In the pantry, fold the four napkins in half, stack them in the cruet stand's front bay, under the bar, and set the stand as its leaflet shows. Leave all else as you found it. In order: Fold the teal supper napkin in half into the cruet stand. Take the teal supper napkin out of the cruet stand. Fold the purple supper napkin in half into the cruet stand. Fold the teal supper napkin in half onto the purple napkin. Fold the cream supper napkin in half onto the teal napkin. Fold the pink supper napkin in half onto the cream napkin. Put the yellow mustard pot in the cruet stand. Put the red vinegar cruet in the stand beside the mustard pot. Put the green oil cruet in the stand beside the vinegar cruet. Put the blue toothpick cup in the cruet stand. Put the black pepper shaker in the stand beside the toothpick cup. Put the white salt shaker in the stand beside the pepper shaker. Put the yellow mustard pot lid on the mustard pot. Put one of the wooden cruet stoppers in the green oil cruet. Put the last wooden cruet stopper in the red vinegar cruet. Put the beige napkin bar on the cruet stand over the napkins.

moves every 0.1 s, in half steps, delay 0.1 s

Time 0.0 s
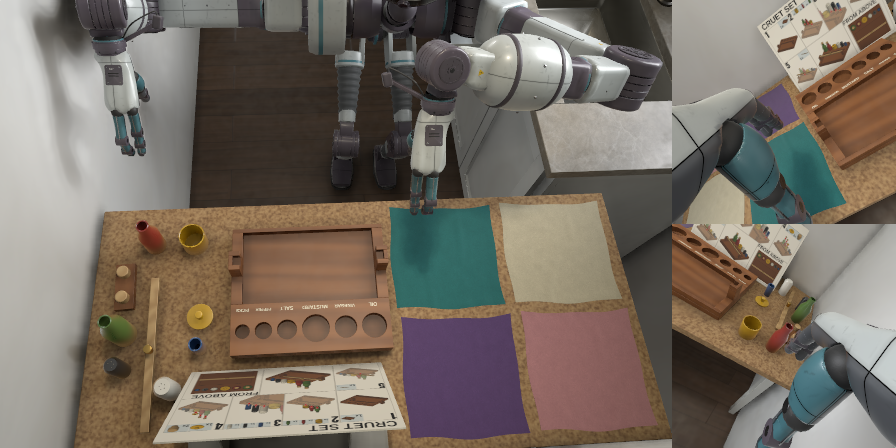C566 R396755418499600500503500400119t521486652i530630654m506630655e375778525 L550751384500600500496500600119t521514652i530370654m506370654e659725433

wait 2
R500502500 L500502500
Re500496506 Le502496501
Re501490510 Le502492501
Re501488512 L500500500e502488501
Re501488512 Le503486503
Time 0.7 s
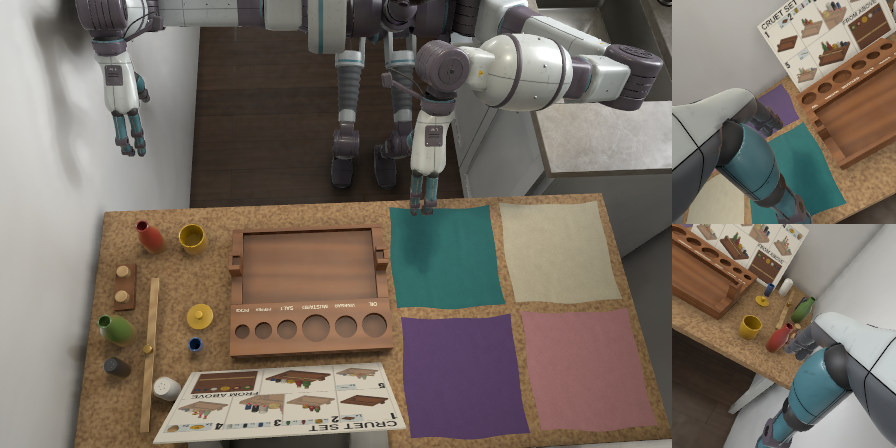C566 R396755418499600500503500400119t521486652i530630654m506630655e375777527 L550751384500600500496500600119t521514652i530370654m506370654e659723433

Re501486514 Le503486503
Re502484516 Le503484503
Re502480518 Le505480503
Re501480520 L500502500e505480503
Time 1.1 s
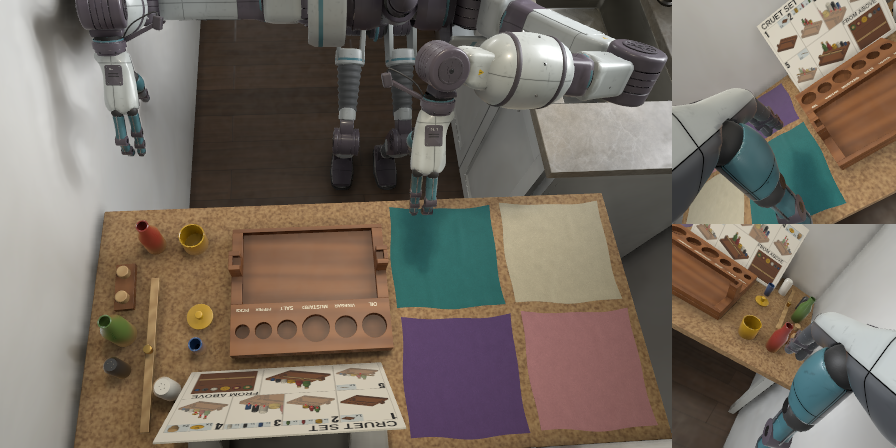C566 R396755418499600500503500400119t521486652i530630654m506630655e375773530 L550751384500600500496500600119t521514652i530370654m506370654e660719434

Re501478520 Le505480503
Re503478520 Le505480503
Re503476522 Le505476503
Re503474522 Le505474505
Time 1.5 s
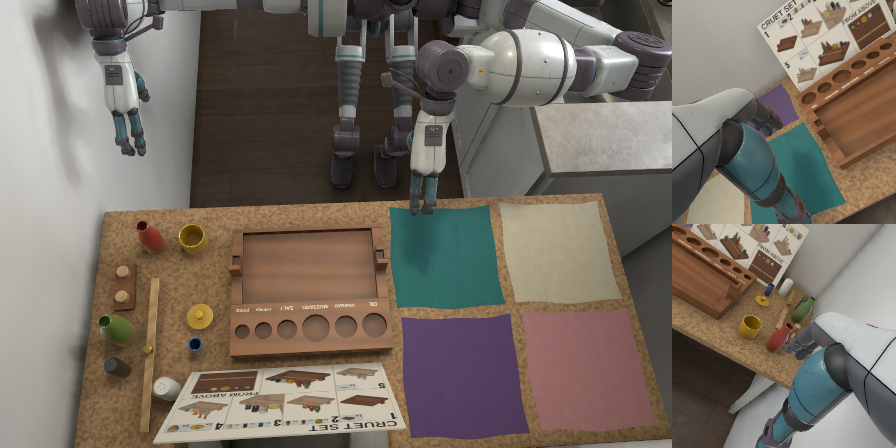C566 R396755418499600500503500400119t521486652i530630654m506630655e375768534 L550752384500600500496500600119t521514652i530370654m506370654e661715434

Re503476520 Le505476503
Re503476520 Le503476503
Re502476518 Le503478503
Re502480516 Le502482501
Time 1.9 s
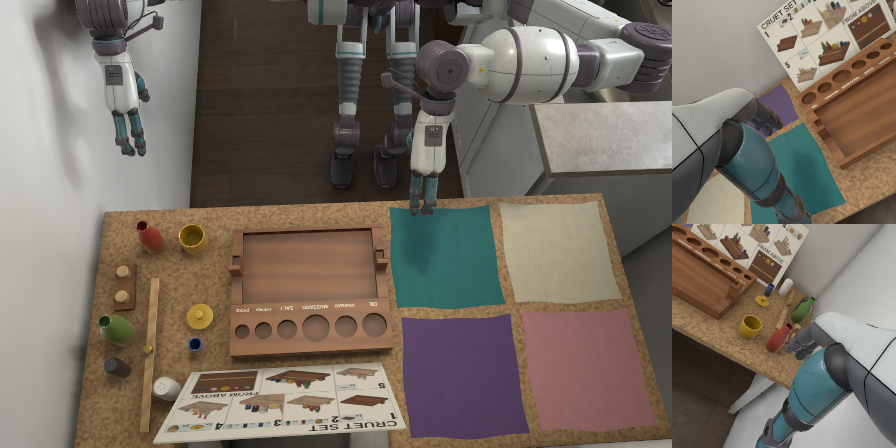C566 R396755418499600500503500400119t521486652i530630654m506630655e376763539 L550752384500600500496500600119t521514652i530370654m506370654e661710435

R502500500e503480514 Le502482501
Re504478516 Le502478501
Re504474517 Le503474503
R500500502e503472520 L500500500e503474503
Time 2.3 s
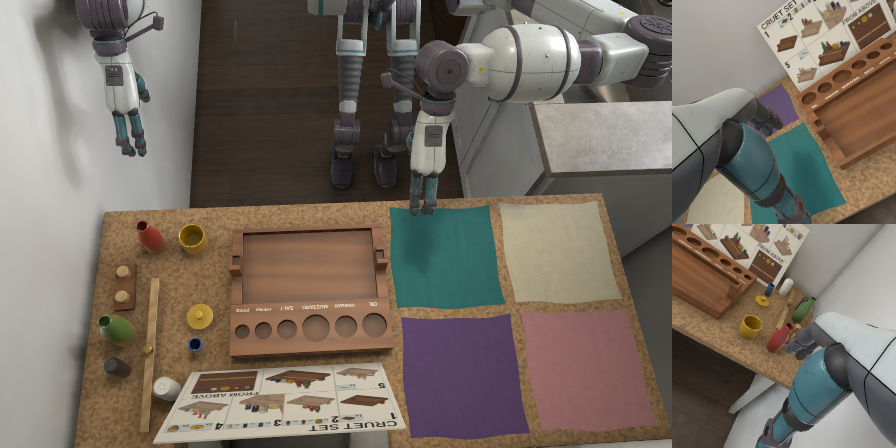C566 R397755418499600500503500400119t521486652i530630654m506630655e377758542 L550752384500600500496500600119t521514652i530370654m506370654e662705435

Re504474517 Le501476504
Re504474516 Le501476504
Re504474516 Le501474504
R500500500e504474516 Le501476504
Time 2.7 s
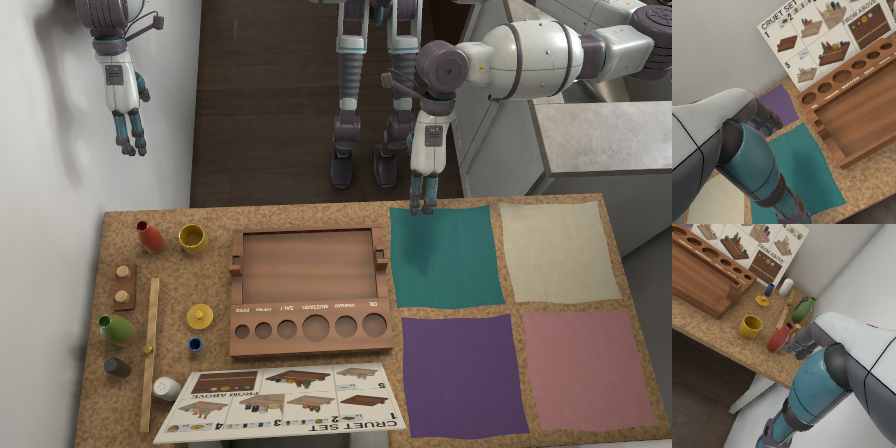C566 R396755418499600500503500400119t521486652i530630654m506630655e377752545 L550752384500600500496500600119t521514652i530370654m506370654e662700436

Re503478512 L500498500e501478504
Re502484510 L500498500e500484502
Le500490502
R500496500e501490504 Le500490502
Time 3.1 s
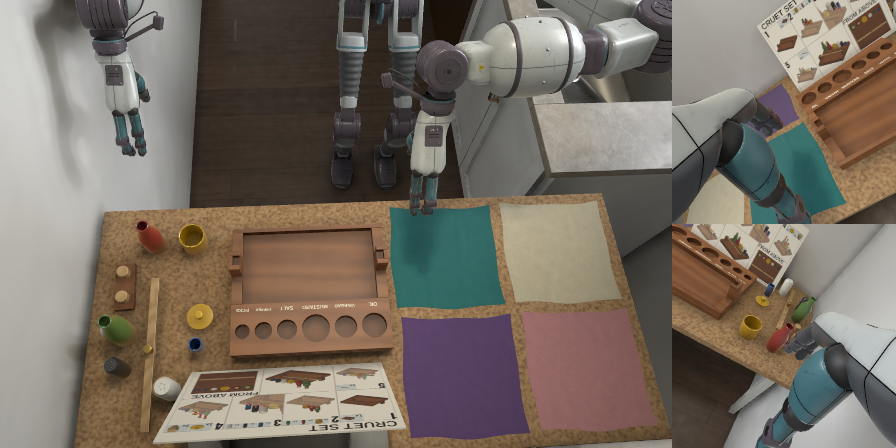C566 R396755419499600500503500400119t521486652i530630654m506630655e378749547 L550752384500600500496500600119t521514652i530370654m506370654e662696436

R500498500e500494502
Re500494500
hold
R500498500
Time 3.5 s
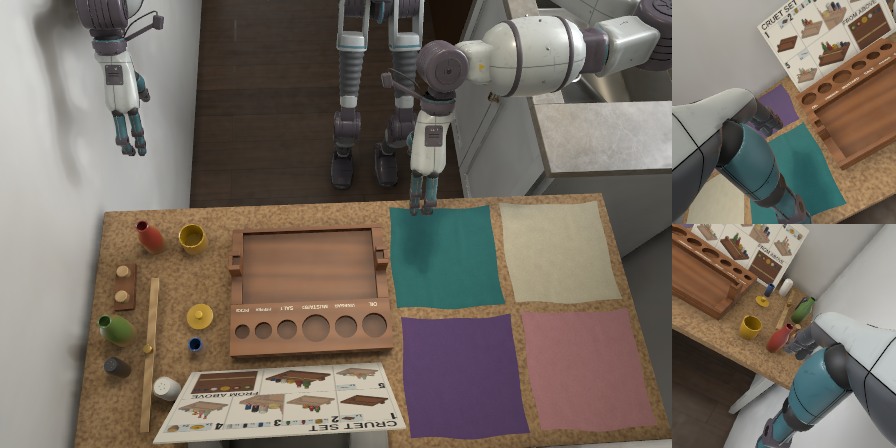C566 R396755419499600500503501400119t521486652i530630654m506630655e378748547 L550752384500600500496500600119t521514652i530370654m506370654e662696436

hold
hold
B502501500
B510503500
B522507500
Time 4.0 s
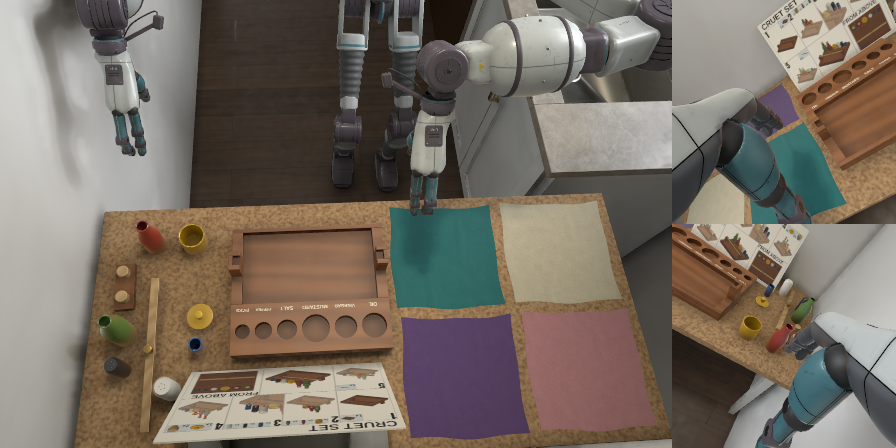C566 R397755418499600500503500400119t521486652i530630654m506630655e378748546 L550751383500600500496500600119t521514652i530370654m506370654e663695435

B535512500
B546516500
L505506488 B555518501
B560520501
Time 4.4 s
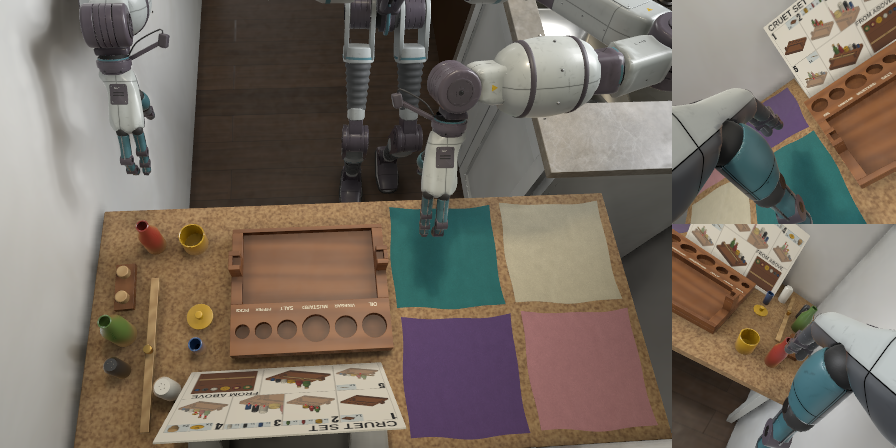C566 R403755400499600500503500400119t521486652i530630654m506630655e385748528 L557751365500600500496500600119t521514652i530370654m506370654e669695418

B562521500
B560520500
B555518500
B548516500
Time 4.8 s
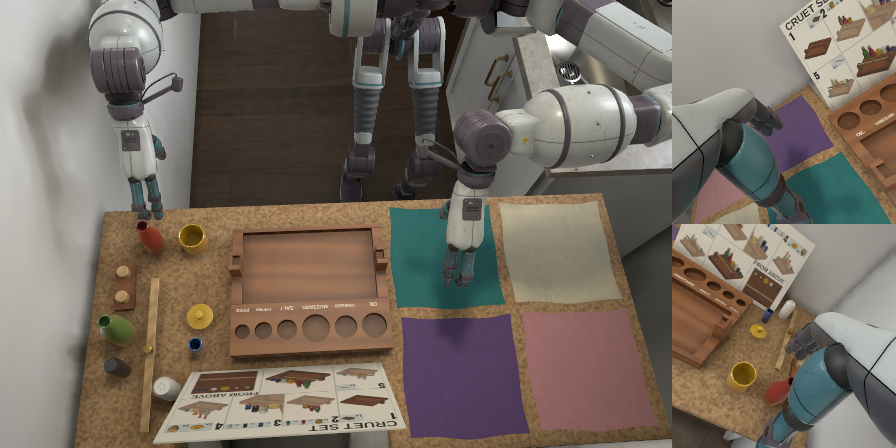C566 R413755374499600500503500400119t521486652i530630654m506630655e394748503 L566752339500600500496500600119t521514652i530370654m506370654e678695393

B538513500
B526509500
B513504500
hold
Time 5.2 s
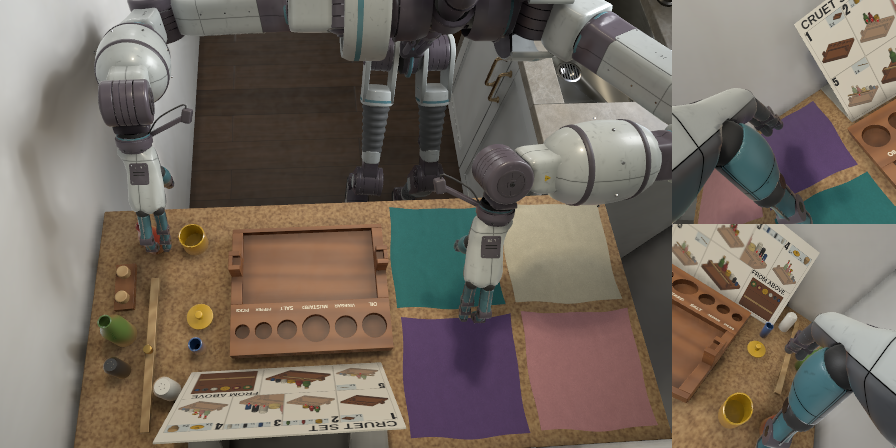C566 R418755361499600501503501400119t521486652i530630654m506630655e399748491 L571752327499600501496499600119t521514652i530370654m506370654e683695381

hold
hold
hold
hold
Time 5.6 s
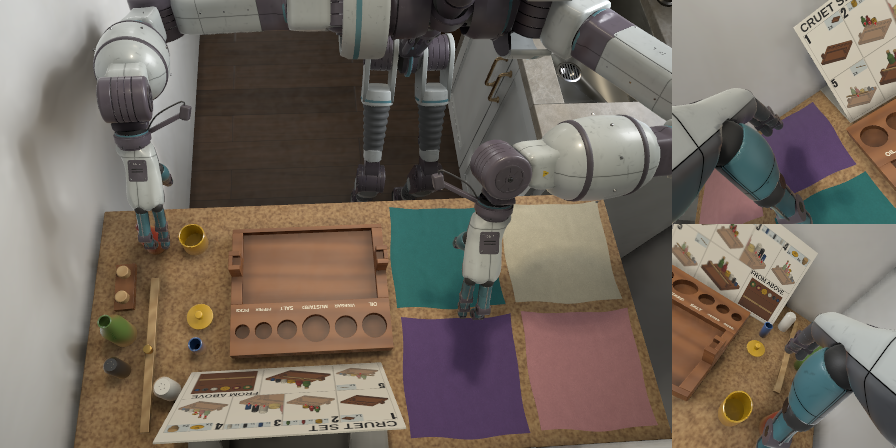C566 R417755363499600500503500400119t521486652i530630654m506630655e398748492 L570751329500600500496500600119t521514652i530370654m506370654e683695381

hold
hold
hold
hold
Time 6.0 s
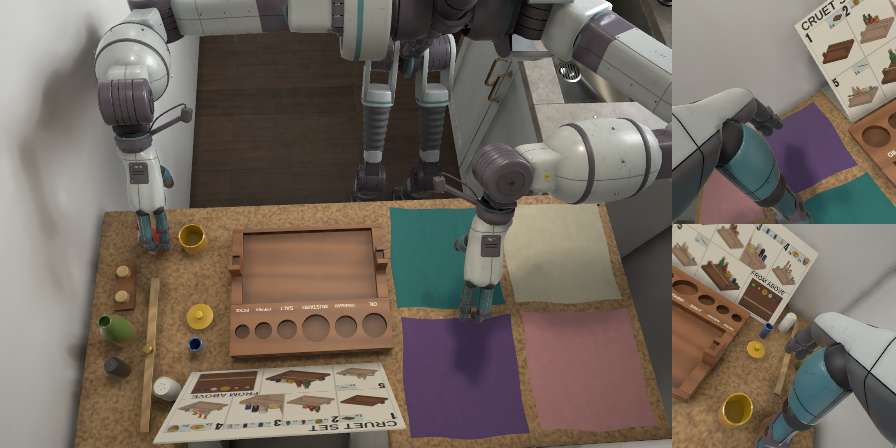C566 R417755363499600500503500400119t521486652i530630654m506630655e398748491 L570751328500600500496500600119t521514652i530370654m506370654e683695381

hold
R510500498t500502501i500498501m500498500 L504502501t500498501i500502501m500502500
R522500498t500505501i500494501m500494500 L508502506t500495501i500506501m500506500
R539500498t500508501i500492501m500491500 L514502513t500492501i500508501m500509500
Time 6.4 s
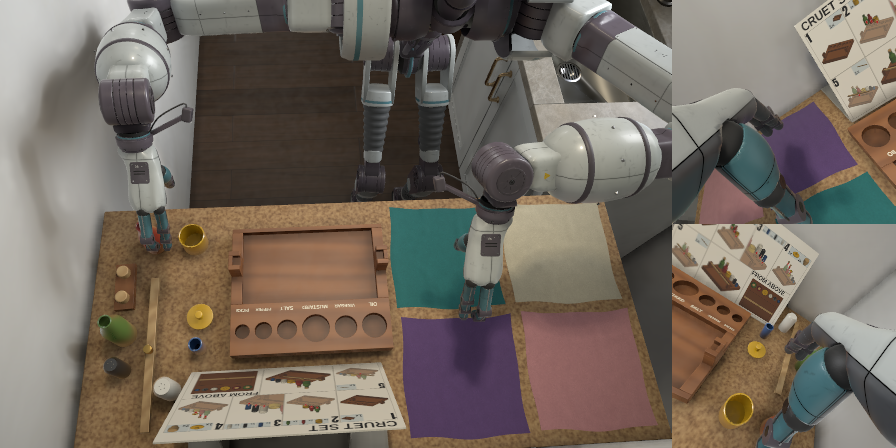C566 R419755362499600500503500400118t521489653i530626655m506628654e398748491 L571752328500600500496500600118t522511653i530373654m506372654e683696381

R553500499t500510501i500491500m500489500 L517502518t500490501i500509500m500511500
R572500498t500511500i500490500m500489500 L524504523t500489500i500510500m500511500
R588500496t500511500i500490500m500489500 L529506526t500489500i500510500m500511500
R596502496t500511500i500490500m500490500 L532508529t499489500i500510500m500511500
